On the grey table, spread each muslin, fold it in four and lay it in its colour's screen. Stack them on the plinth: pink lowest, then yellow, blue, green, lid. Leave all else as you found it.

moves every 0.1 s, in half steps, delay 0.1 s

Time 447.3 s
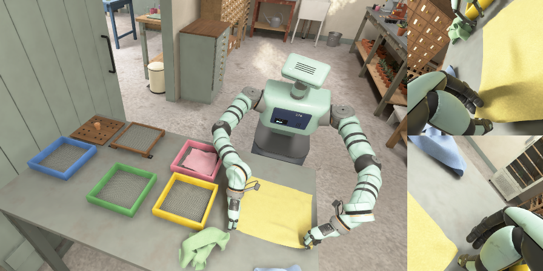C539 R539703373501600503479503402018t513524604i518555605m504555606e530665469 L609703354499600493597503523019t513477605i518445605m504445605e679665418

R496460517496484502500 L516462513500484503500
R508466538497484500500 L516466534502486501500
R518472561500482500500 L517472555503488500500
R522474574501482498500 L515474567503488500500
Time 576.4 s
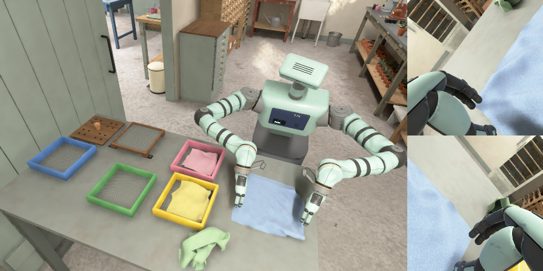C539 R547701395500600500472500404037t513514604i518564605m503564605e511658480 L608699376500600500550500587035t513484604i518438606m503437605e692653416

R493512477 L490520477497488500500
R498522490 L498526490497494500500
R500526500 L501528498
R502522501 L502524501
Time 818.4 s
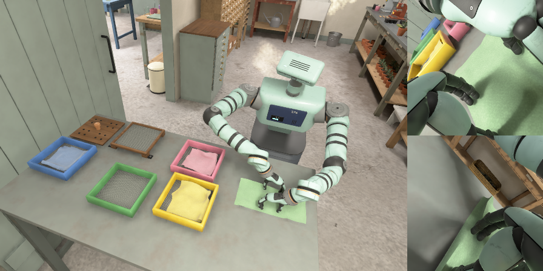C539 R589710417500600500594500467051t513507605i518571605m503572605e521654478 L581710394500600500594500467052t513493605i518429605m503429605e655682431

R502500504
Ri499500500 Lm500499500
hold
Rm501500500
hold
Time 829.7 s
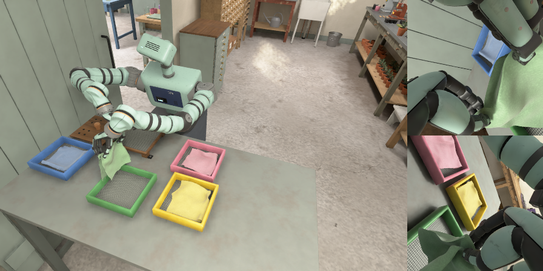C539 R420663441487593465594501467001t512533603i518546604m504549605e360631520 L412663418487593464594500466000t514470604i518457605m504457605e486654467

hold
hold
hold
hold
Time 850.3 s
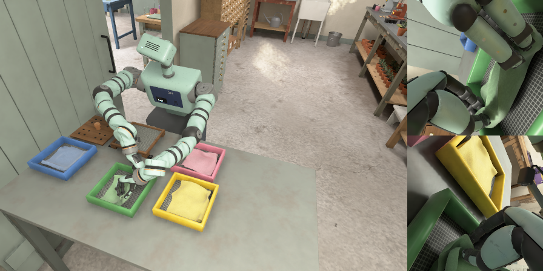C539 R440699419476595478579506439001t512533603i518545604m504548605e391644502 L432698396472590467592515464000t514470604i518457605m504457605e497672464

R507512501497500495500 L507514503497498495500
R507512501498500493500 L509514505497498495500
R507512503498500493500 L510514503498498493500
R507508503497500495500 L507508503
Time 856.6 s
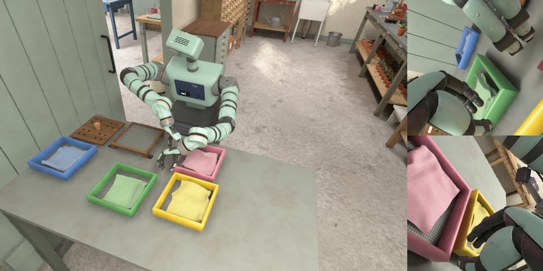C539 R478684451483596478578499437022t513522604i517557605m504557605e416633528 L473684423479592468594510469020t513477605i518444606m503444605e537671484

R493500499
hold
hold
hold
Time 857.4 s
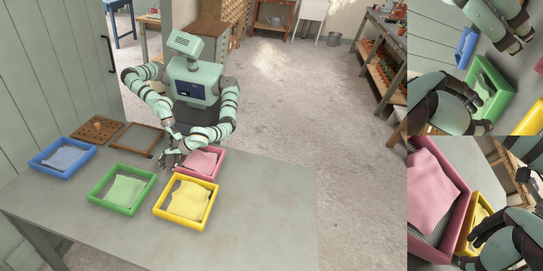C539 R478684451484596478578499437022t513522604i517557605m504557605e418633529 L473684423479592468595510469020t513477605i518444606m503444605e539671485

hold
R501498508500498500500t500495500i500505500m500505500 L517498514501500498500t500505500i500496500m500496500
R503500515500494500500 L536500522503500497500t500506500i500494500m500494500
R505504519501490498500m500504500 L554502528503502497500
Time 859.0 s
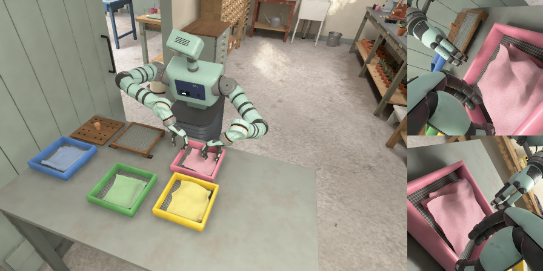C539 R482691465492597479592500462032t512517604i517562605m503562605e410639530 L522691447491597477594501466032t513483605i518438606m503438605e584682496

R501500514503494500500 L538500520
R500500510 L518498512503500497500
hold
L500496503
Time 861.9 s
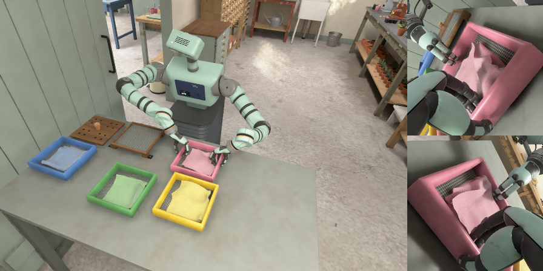C539 R483704467492598480594500465017t513524604i517554605m504555605e409646529 L530704450492598481594500465017t513476604i517447605m503447605e590689503

Rt500503500i500495500m500496500 Lt500497500i500506500m500505500
Rt500503500i500494500m500496500 Lt500497500i500506500m500505500
Rt500504500i500499499m500496500 Lt500496501i500503500m500501500
Ri500500499m500496500 Lt500499500m500502499
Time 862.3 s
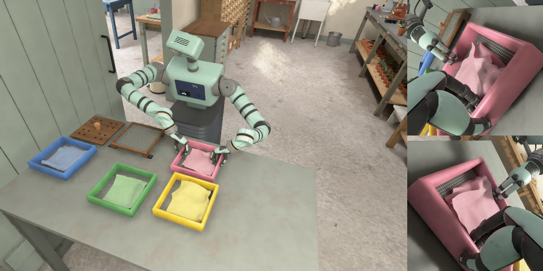C539 R483704467493598480594500465010t513527604i518550606m504550605e410646529 L529704450492598481594501465010t513473605i518451606m503451606e590689503

Rt500501500i500496499m500500499 Lt501493498i500507497m501504498
Rt501507498i500490498m500498499 Lt502485494i499513495m501507497
Rt501515494i499485495m500495497 Lt502479491i499516493m501509496
Rt502520492i499482493m500493497 Lt502480492
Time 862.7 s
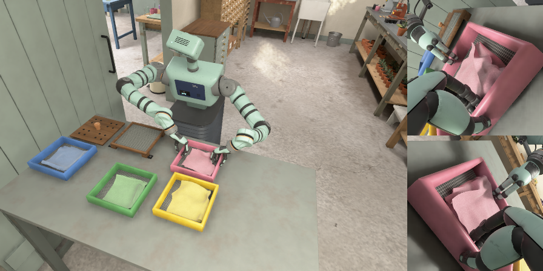C539 R483704467493598480594500465008t513529604i518549606m503550605e410646529 L529704450492598481594501465007t513472604i518453606m504452606e590689503

Lt502480492i499516493m500509496
Rm501493497
Rt501520492
hold
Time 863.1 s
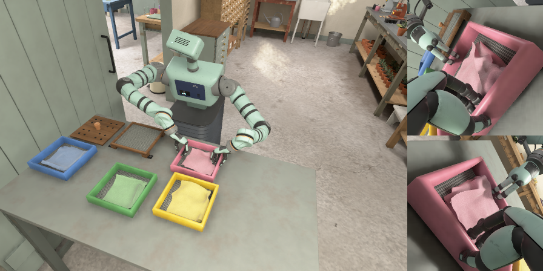C539 R483704467493598480594500465006t514529604i523548606m504549604e410646529 L529704450492598481594501465006t514472604i522453606m504452605e590689503

Ri494483493
hold
Ri493482492
R496498505500498500500
hold
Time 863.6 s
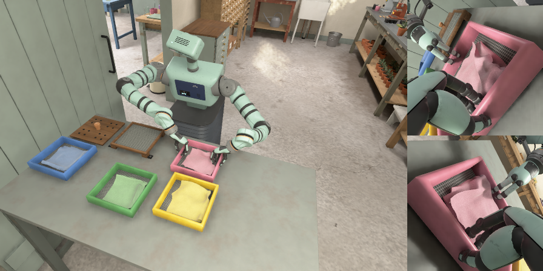C539 R484704467493598480594500465006t513529604i520548606m504549605e409646529 L529704450492598481594501465006t514472604i522453606m504453605e590689503

Rt504520492i500483493
hold
R497496503 L500494503i495517493
R497490503 L500490503
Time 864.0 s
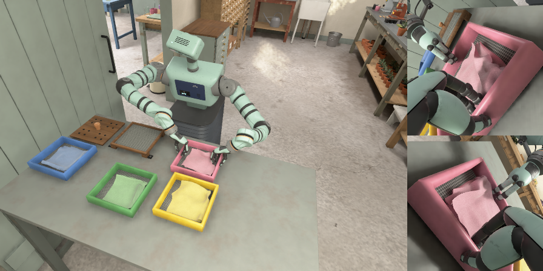C539 R483704467493598480594500466006t512529604i513548606m504549605e409647529 L529704450492598481594501466006t514472604i522453606m504453605e590689503

R497482503 L500482503
R496476505 L499474504498500499500t503480492i501516493
R495470506 L498470506
R494468508 L495468506498500499500
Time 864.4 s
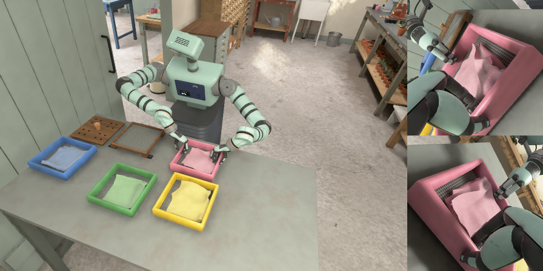C539 R483701467493598481594500466006t512529604i514548606m504549605e409645529 L529701450493598481594500465006t512472604i513453606m503452606e590687503

R491468508 L495468506
R491470508 L494470508
R491470508 L494470508
R492468509t503520492m500494498 L494468508
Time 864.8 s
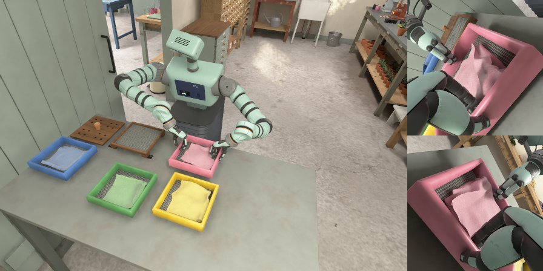C539 R482695468493598480594500466006t512529604i514548606m504549605e407642530 L528695451493598480594500465007t512472604i514453606m503452606e591684501

R492470509 L495470509
R492474507 L497474507
R495482506 L496480505
R496490505
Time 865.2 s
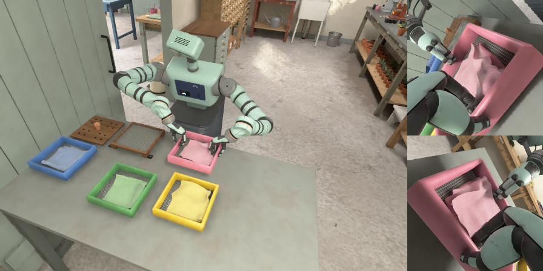C539 R481690469493598480594500466006t512529604i514548606m504549605e406639532 L526690453493598480594500465007t512472604i514453606m503452605e591680500

Ri503482492 L500494503
hold
hold
R486492511e489496507 L487492510
R469490519e476494514 L471490517
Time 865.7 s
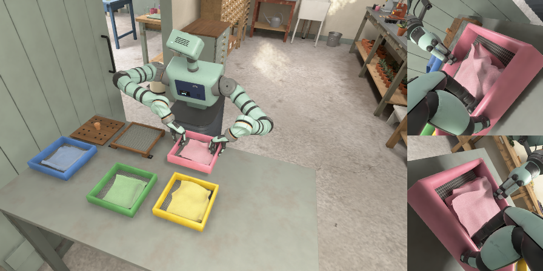C539 R480690470493598481594500466006t512529604i514548606m504549605e406639532 L526689453493598481594500465007t512472604i514453606m503452606e591680500

R453488526e461496523 L457488524
R445488530503500500500e455500527 L448486530501498498500
R441486532e455498530 L442486530
R439486530 L442486530
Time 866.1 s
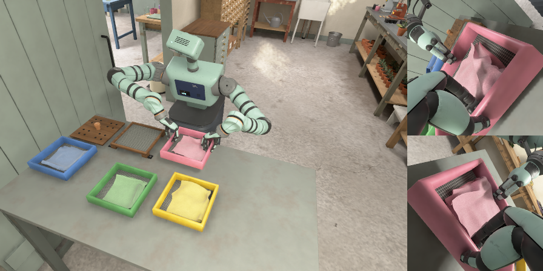C539 R470688475493598481594500466006t512529604i514548606m504549605e398637537 L516688458494598481594499466007t512472604i514453606m503452606e588680498

R441486532 L444484531t502479492m500508497e464504481
R439488533503500500500 L444486531502498501500e461504481
R439490530t502520492m499494497 L442490530e460504483
R438494529 L440494529500500500500e457504483
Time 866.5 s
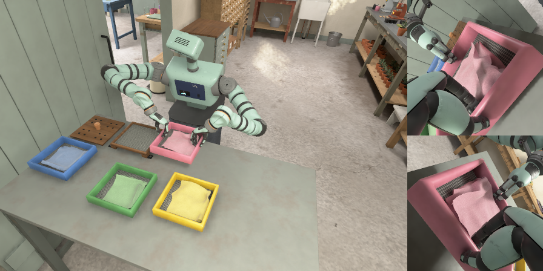C539 R458686481494598482594500466006t512529604i514548606m504549605e387636546 L503686464494598482594500466007t511472604i514453606m503452606e581680494

R438498529 L440496529t503480492i503517492m501508496e455504482
R438498529 L440496529e454504483
R439498528i503481492m501495498 L440496529e453504485
R439496528 L442496527e452504487
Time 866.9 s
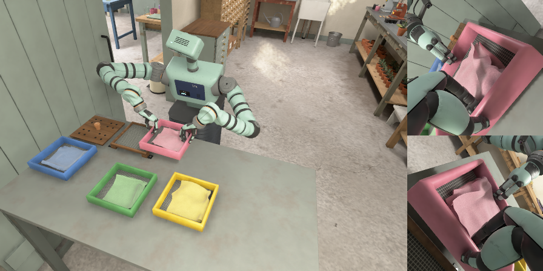C539 R443686488494598482594500466006t511529604i514548606m503549605e377638558 L488686471494598482594499466006t511472604i513453605m503452606e569680490

R440498529 L443498529e450504488
R439496528 L442498530500498500500e449502490
R439496528 L440496529e448502491
R440498529i501482492 L442496527e447502493
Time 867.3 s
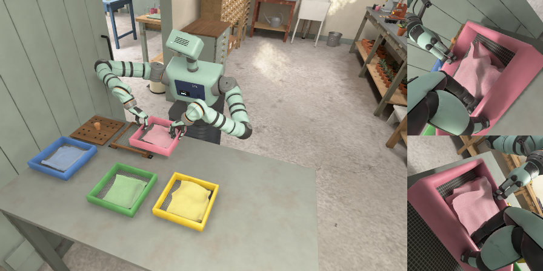C539 R431686493494598482594500466006t512530604i515548606m503549605e372639566 L477686476494598482594499466007t511472604i514453605m503452606e562681488

R440498529 L442496527e447502496
R439496528 L442496527
R440496529t500519492i498484494 L443496529
R442496527 L443498529
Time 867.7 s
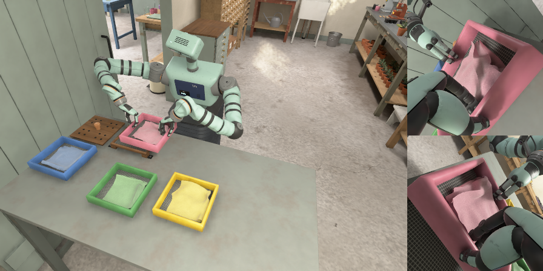C539 R416686500494598482594499466006t514530604i519548606m503549605e367640580 L462686483495598482594499466007t511472604i514453605m503452606e547680487

R440496526500498500500 L443496526
R443498526i499483492m500494497 L446496526
R455496523 L457496522
R472494516i501481491 L472496516e468506508
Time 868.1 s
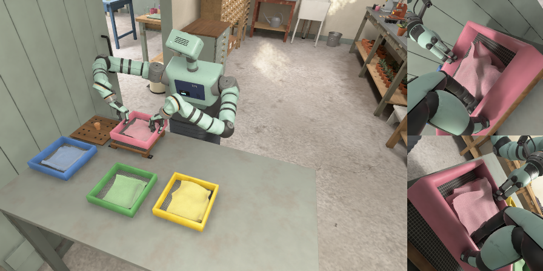C539 R405686504495598482594499466006t512530604i514549606m503549605e365640587 L451686488495598482594499466007t511472604i514453605m503452606e539678487

R488496508i503480491 L488496508
R497496503
hold
Ri500482493
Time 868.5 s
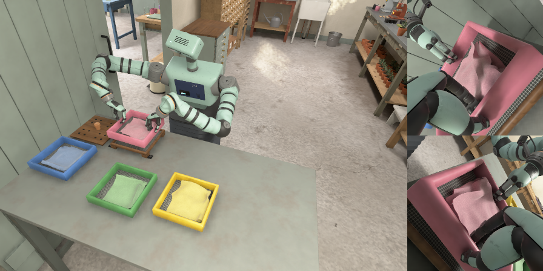C539 R402686506494598482594499466006t512530604i517548606m503549605e365640590 L448686489494598482594499466007t511472604i514453605m503452606e534679488

hold
hold
R503502503i499483493 L505502504
R502508504499498502500 L505508504499498502500
R502512504 L503512505497496500500
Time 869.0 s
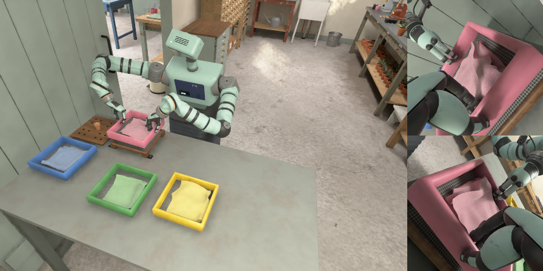C539 R402687506494598481594499467006t513530604i519549607m503549605e365640590 L448688489494598482594500467007t511472604i514453605m503452606e535680488

R501516506499498502500 L504516508
R502518507499498502500 L504518508497498500500t502479492m501507497
R502516507499498502500 L505518507
R502512504499498502500 L505514507499498502500
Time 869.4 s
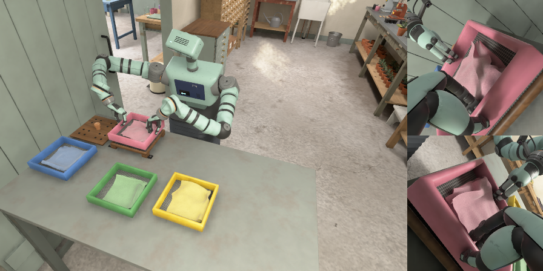C539 R402691507494598481595499468006t513530604i519548607m503549605e364641591 L448692491494598480595499468007t511472604i514453605m503452606e535682489

R502508504499498502500 L505508504
R503502503 L506502502
hold
hold
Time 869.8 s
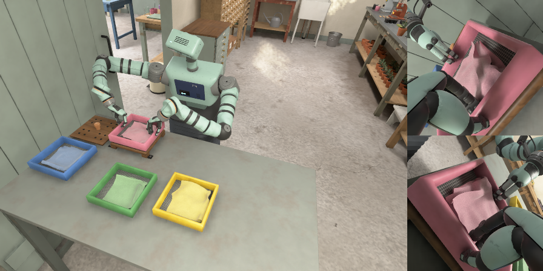C539 R402693507494598480595500468006t513530604i519549607m503549605e364642591 L448694491494598480595500469007t511472604i514453605m503452606e536685490

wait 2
R502498501 L503498500
R502500501499500502500 L503500500
R503502500 L506502499497500500500
R504504501 L506504499
R503504503 L504504501
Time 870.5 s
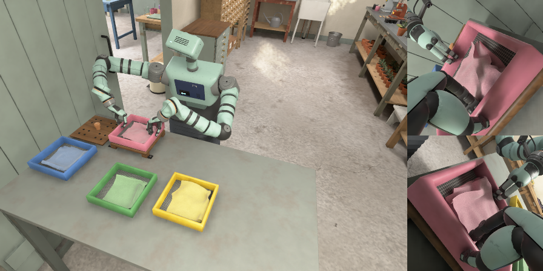C539 R402694507493598479595500468006t513530604i519549607m503549605e364642591 L448695491494598479595500469007t511472604i514453605m503452606e536686490

R502502501 L504502501
R502502501 L504502501
R502502501 L504504501
R502502501 L504504501
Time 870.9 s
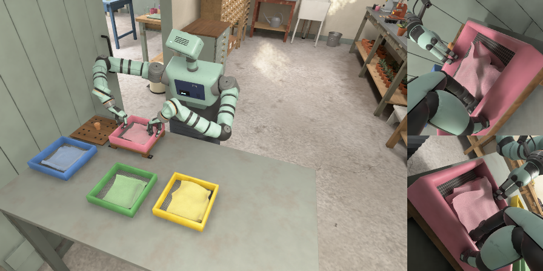C539 R402696507493598479595500468006t513530604i519549607m503549605e364643591 L448696491494598479595500469007t511472604i514453605m503452606e537687490

R503504503 L504502501
L504502498
R502502501 L504502498m500508496
R503498500500500500500 L502498501
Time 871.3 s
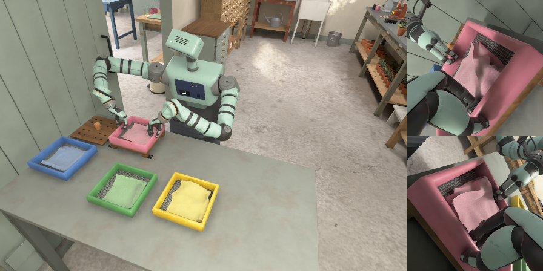C539 R402697507493598479595500468006t512530604i519548606m503549605e364643591 L448697491493598479595500469007t510472604i514453605m503452606e537687490

hold
R502498501
Lt503479491m501506497
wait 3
R503500503 L504498501
